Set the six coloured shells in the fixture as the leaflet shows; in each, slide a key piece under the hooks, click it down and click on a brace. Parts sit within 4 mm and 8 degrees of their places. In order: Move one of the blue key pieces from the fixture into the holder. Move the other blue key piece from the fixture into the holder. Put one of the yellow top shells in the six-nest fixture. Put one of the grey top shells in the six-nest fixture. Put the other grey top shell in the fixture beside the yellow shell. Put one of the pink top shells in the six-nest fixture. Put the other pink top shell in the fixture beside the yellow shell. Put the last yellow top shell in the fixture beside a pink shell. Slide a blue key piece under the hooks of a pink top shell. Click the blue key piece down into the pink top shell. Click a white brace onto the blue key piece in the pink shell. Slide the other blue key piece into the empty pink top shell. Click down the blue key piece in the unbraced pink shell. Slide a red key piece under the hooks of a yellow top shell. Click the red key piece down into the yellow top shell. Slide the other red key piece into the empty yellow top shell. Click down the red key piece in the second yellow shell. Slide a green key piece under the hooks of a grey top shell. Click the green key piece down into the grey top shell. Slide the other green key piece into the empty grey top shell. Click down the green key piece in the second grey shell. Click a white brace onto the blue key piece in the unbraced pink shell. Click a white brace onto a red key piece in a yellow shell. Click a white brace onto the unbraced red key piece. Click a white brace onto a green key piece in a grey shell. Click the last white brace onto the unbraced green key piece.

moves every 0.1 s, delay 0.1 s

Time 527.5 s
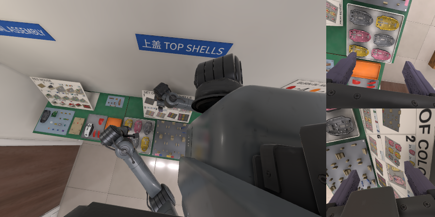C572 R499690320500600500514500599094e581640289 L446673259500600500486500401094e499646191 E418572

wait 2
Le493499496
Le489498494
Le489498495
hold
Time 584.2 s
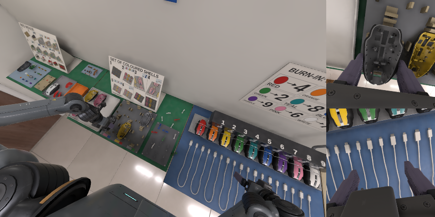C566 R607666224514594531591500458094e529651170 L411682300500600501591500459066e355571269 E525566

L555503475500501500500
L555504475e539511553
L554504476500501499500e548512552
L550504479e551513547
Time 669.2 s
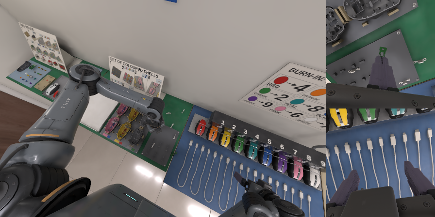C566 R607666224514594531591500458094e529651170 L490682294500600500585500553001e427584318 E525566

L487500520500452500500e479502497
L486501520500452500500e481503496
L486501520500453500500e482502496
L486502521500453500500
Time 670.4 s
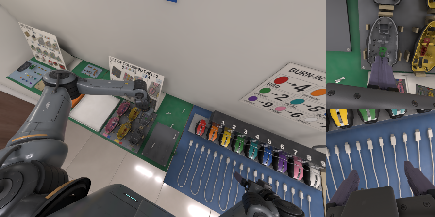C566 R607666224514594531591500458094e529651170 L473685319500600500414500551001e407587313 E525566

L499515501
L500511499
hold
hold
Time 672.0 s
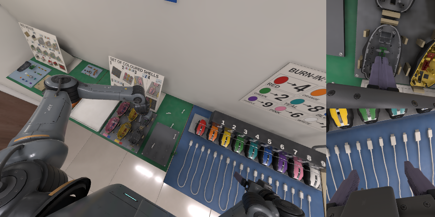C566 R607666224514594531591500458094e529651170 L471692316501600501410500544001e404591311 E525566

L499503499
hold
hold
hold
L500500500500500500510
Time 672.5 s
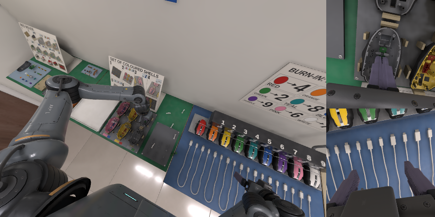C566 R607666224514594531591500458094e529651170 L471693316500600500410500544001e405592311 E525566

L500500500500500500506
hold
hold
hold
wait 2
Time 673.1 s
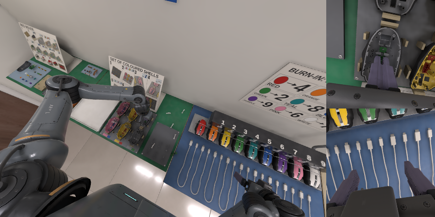C566 R607666224514594531591500458094e529651170 L471693316500600500410500544004e405592311 E525566

L500496500
L500493500
L500494497
L500497494
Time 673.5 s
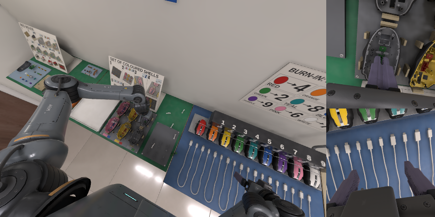C566 R607666224514594531591500458094e529651170 L471691315500600500410500544004e404591311 E525566

L500500493
L500502493
L500504496
L500506499e503500501
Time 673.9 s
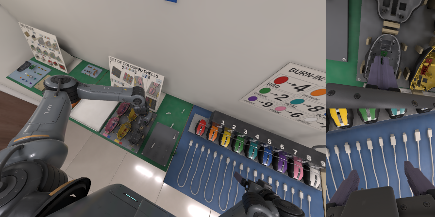C566 R607666224514594531591500458094e529651170 L471692312500600500410500544004e404592311 E525566

L500509500
L499512499
L499512498
L499510498
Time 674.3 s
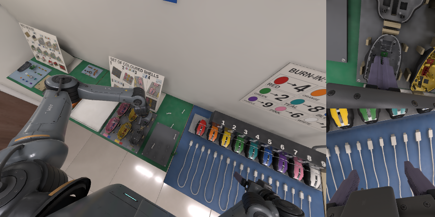C566 R607666224514594531591500458094e529651170 L471693313500600501410500544004e405591311 E525566

L499504499
L499496499
L499490499
L500487500
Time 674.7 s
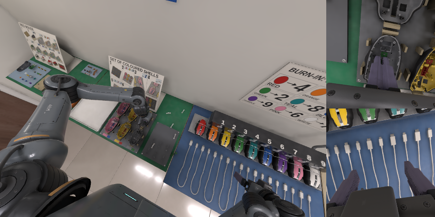C566 R607665224514594531591500458094e529651170 L471690312500600500410500544004e404590311 E525566

L500491501
hold
hold
hold
L512498487500505500520
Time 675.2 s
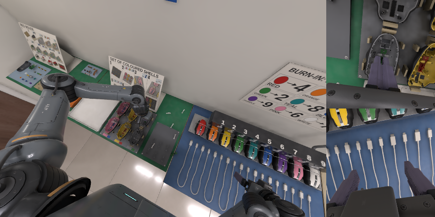C566 R607665224514594531591500458094e529651170 L471688312500600500410500544004e403589311 E525566

L524495474500510500500
L534494464500514500500e535504509
L539494459500517500500e547499511
L540495456500518500500e555496510
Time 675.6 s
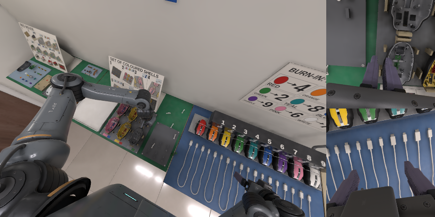C566 R607666224514594531591500458094e529651170 L482686300500600500419500558024e418591315 E525566

L540497456500518500500e562492507
L540499456500518501500e563496502
L540500457500518500500e562500495
L540502456499518500500e564496490
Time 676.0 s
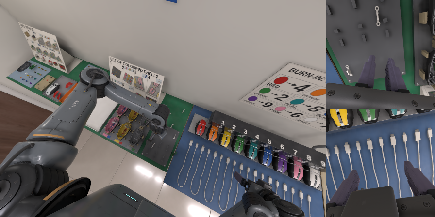C566 R607666224514594531591500458094e529651170 L497685283500600500435500576024e439589316 E525566

L540504457499518500500e563498484
L538505460500517500500e554505480
L532506464500514500500e544508479
L523505473500510500500
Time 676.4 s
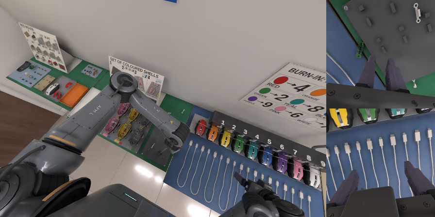C566 R607666224514594531591500458094e529651170 L516687262500600500461500592024e470590307 E525566

L515504483500507500500
L508502493500504499500
hold
hold
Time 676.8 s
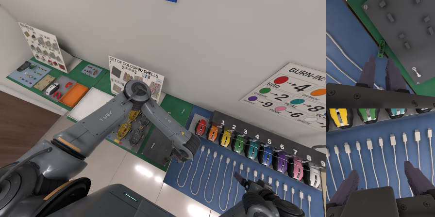C566 R607665224514594531591500458094e529651170 L522688256500600500469500595024e475591304 E525566

hold
hold
L491511497500499500490
L484521494500498500500
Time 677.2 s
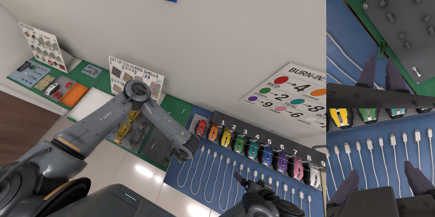C566 R607665224514594531591500458094e529651170 L522688256500600500469500595024e475591304 E525566

L487520495
L496513499
hold
hold
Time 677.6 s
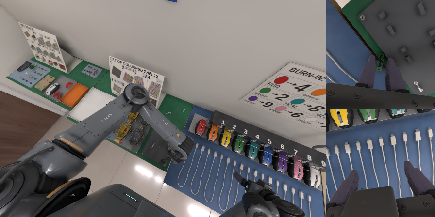C566 R607665224514594531591500458094e529651170 L518696254500600500468500595024e472597304 E525566

hold
hold
L500500500
hold
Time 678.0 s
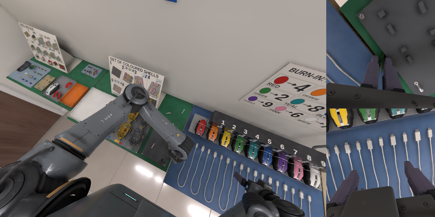C566 R607665224514594531591500458094e529651170 L518696254500600500468500595014e472597304 E525566

hold
L500500500500499500486
hold
hold
hold
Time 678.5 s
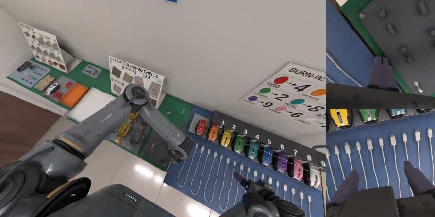C566 R607665224514594531591500458094e529651170 L518696254500600500467500594001e472597304 E525566

L500496500
L500488500
L500479500e502486504
L500473500e504479505
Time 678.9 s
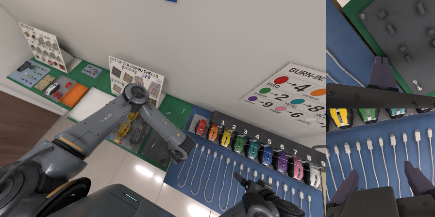C566 R607665224514594531591500458094e529651170 L518694254500600500467500594001e472595304 E525566

L494477503500507500500e503471507
L483487509500519501500e494472511
L472493516500531501500e481478515
L464494520499539500500e468485517
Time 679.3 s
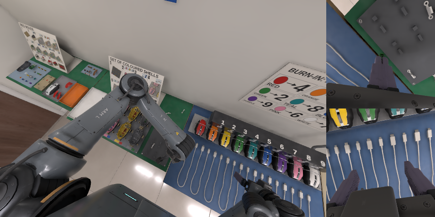C566 R607666224514594531591500458094e529651170 L513684257500600500486500599001e470583309 E525566

L461494521499543500500e460486519
L460496522500545500500e460485516
L460498522500546500500e461482513
L460498522500545500500
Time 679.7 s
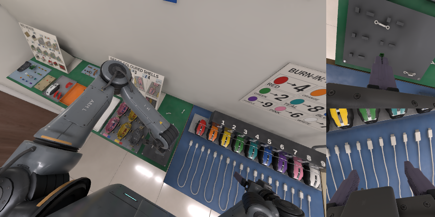C566 R607666224514594531591500458094e529651170 L498682265500600500543500590001e456578315 E525566

L460499522500545500500
L459501522500545500500e443500504
L460503522500545500500e438506500
L459505521500545501500e446497498
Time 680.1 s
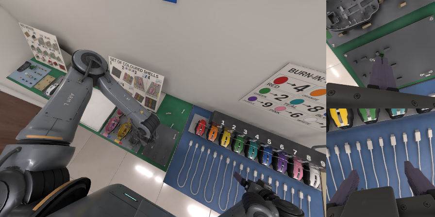C566 R607666224514594531591501458094e529651170 L478682277500600500594500535001e428573319 E525566

L462505521500544500500e447497492
L466505520500540500500e443508487
L471505515500532500500e448514484
L480504510500523500500e464512486
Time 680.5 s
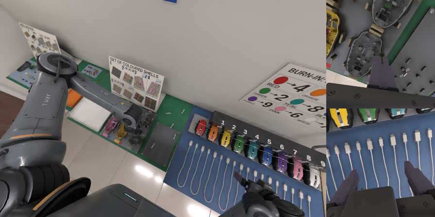C566 R607666224514594531591501458094e529651170 L463684285500600500598500479001e409574316 E525566

L489507506501514500500e479509492
L496514503e493511496
L499514501500501500500e497511498
Le499506499
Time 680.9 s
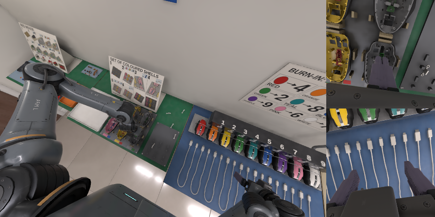C566 R607666224514594531591500458094e529651170 L457688288500600500590500457001e399579312 E525566

hold
hold
hold
L500504499503501499500
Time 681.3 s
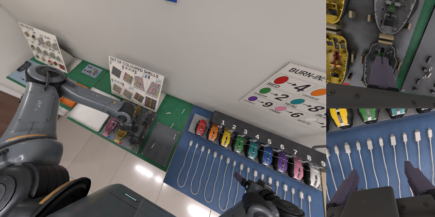C566 R607665224514594531591500458094e529651170 L457689288500600500590500457001e399580311 E525566

L499507498505501497500
L499506496504500498500
L499504497503500499500
L499502497
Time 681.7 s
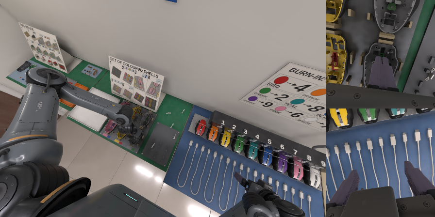C566 R607665224514594531591500458094e529651170 L457691287502600505590500456001e398582311 E525566

L497502495e493507495
L496501494498500501500e493508495
L497500494496500501500e497503497
L498500495496500502500e500502500
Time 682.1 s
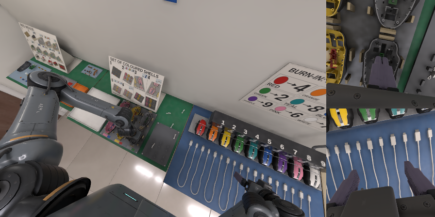C566 R607666224514594531591500458094e529651170 L456692285502600505590500456001e396585309 E525566

L497501495496500502500e502502500
L499502496
L500502499
L500502500
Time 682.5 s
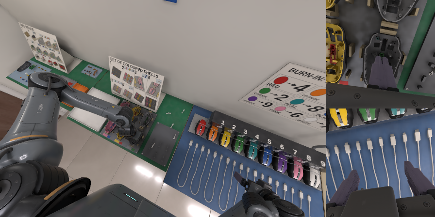C566 R607666224514594531591500458094e529651170 L455693283500600500590500456001e396585309 E525566

hold
hold
L500500500500500500510
L500500500500500500506
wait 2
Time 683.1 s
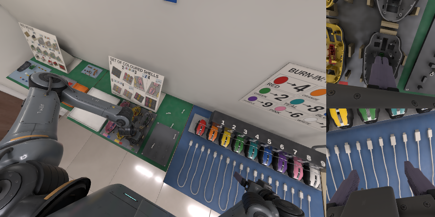C566 R607666224514594531591500458094e529651170 L455693283500600500590500456001e396586309 E525566

hold
hold
hold
L500496500
L500493499
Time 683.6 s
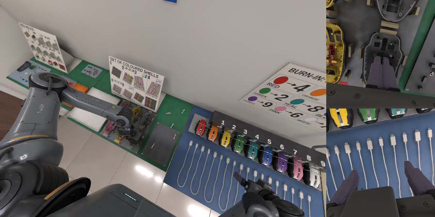C566 R607666224514594531591500458094e529651170 L455693283500600500590500456004e396586309 E525566

L500494497
L500498495
L501500494
L500502494
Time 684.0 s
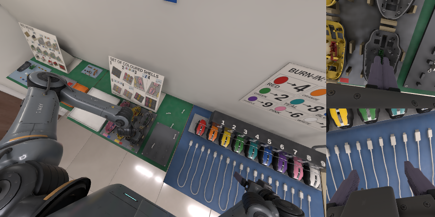C566 R607666224514594531591500458094e529651170 L455691281500600500590500456004e396585309 E525566

L500504496
L500506499
L500508500
L500512499
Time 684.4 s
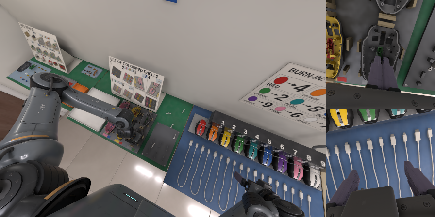C566 R607666224514594531591500458094e529651170 L455692280500600500590500456004e396586309 E525566

hold
hold
L500503500
L500496500
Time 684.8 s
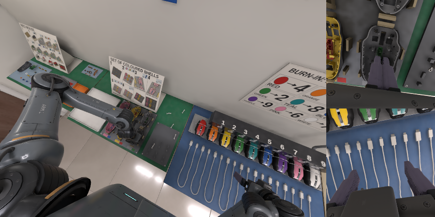C566 R607666224514594531591500458094e529651170 L455693280500600501590500456004e397587309 E525566

L500490500
L499487500
L499492501
L500497500
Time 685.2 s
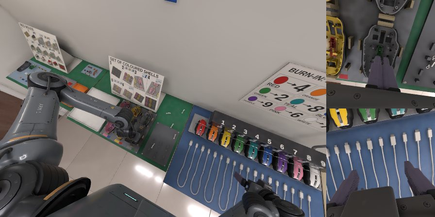C566 R607666224514594531591500458094e529651170 L455689280500600500590500456004e395584309 E525566

hold
hold
L513497510500487500520
L528495522500472500500e526496512
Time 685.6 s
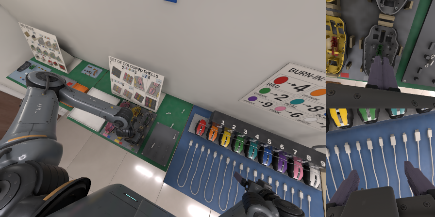C566 R607666224514594531591500458094e529651170 L455688280500600500590500456004e395584309 E525566

L540494532500462500500
L545494536500456500500
L546495537500454500500
L547497537500453501500
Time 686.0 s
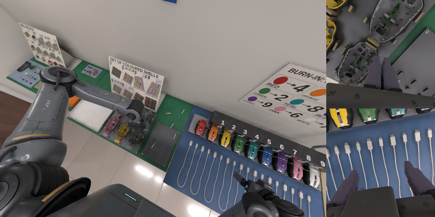C566 R607666224514594531591500458094e529651170 L471686293500600500600500509015e408584314 E525566

L547499537500453501500e541504507
L548500537501453500500e540504505
L547502538501453500500e540509501
L546504537500453500500e541511498
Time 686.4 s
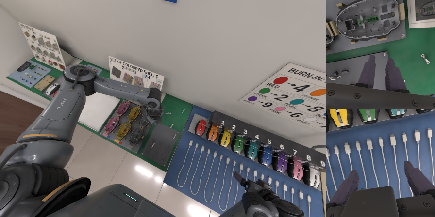C566 R607666224514594531591500458094e529651170 L492685309500600500569500572024e426586317 E525566

L542506533500457500500e541510496
L538507530501462500500e538509494
L528505522501471500500
L518504515501482500500
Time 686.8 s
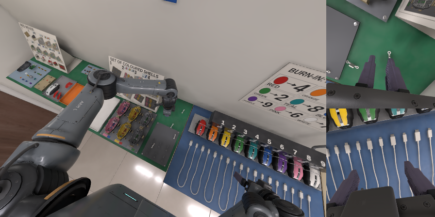C566 R607666224514594531591500458094e529651170 L511687324499600499510501600024e445590315 E525566

L508502508501491500500
hold
hold
hold
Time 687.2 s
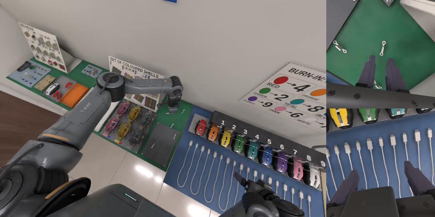C566 R607666224514594531591500458094e529651170 L516688328499600500492500600024e450592314 E525566

hold
L495515501500501500490
L490527501
L492524500
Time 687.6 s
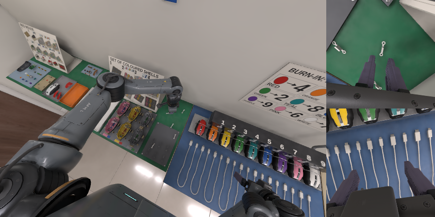C566 R607666224514594531591500458094e529651170 L514693328499600500493500600024e449595313 E525566

L497513501
L501506501
hold
hold
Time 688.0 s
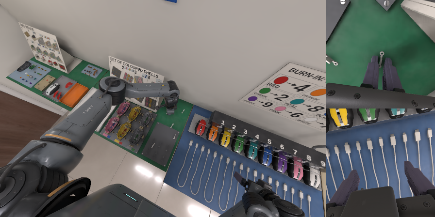C566 R607666224514594531591500458094e529651170 L513698328499600500493500600014e450596312 E525566

hold
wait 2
L500500500500500499486
hold
L499500500500500500500
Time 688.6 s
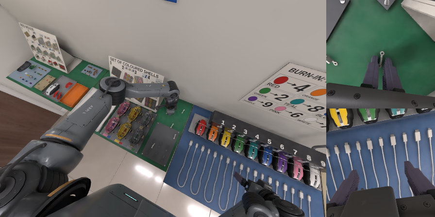C566 R607666224514594531591500458094e529651170 L513698328500600500493500600014e449597313 E525566

hold
hold
hold
L500495500
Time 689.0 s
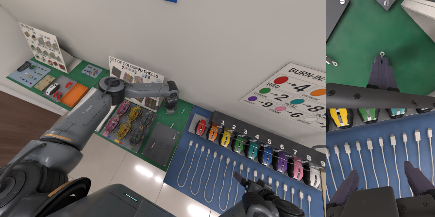C566 R607666224514594531591500458094e529651170 L513698328500600500493500600002e449597313 E525566

L501487500
L500479500
L500473500
L492476499500501500500
